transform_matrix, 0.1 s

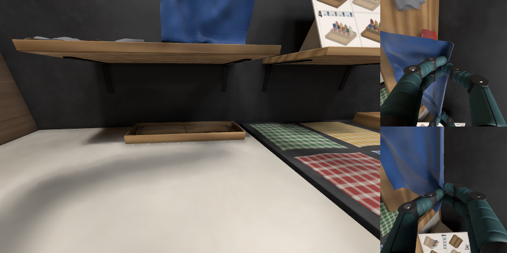R 579 -174 507, 87 4 -49, 49 1 87, 0, tips 0 -8 145, 12 6 146, -12 4 146. L 576 -15 504, 87 3 -49, 49 2 87, 0, tips 0 8 145, 12 -3 147, -12 -4 147. Base. Head -5 22. Camera 201 -8 249, 92 -8 -38, -9 -100 0
right matrix: -0.037 0.487 0.873 0.579 0.999 0.011 0.036 -0.174 0.008 0.873 -0.487 0.507; gripper: 0.000; thumb: 0.000 -0.008 0.145; index: 0.012 0.006 0.146; middle: -0.012 0.004 0.146
left matrix: -0.034 0.486 0.873 0.576 0.999 0.022 0.027 -0.015 -0.006 0.874 -0.486 0.504; gripper: 0.000; thumb: 0.000 0.008 0.145; index: 0.012 -0.003 0.147; middle: -0.012 -0.004 0.147
base: 0.000 0.000 0.000
head: -0.088 0.386

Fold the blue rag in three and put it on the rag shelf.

right matrix: -0.029 0.474 0.880 0.589 1.000 0.009 0.028 -0.176 0.006 0.880 -0.474 0.495; thumb: 0.000 0.015 0.131; index: 0.012 -0.014 0.136; middle: -0.012 -0.014 0.136
left matrix: -0.035 0.472 0.881 0.586 0.999 0.017 0.030 -0.013 -0.001 0.882 -0.472 0.494; thumb: 0.000 -0.016 0.131; index: 0.012 0.018 0.135; middle: -0.012 0.016 0.136
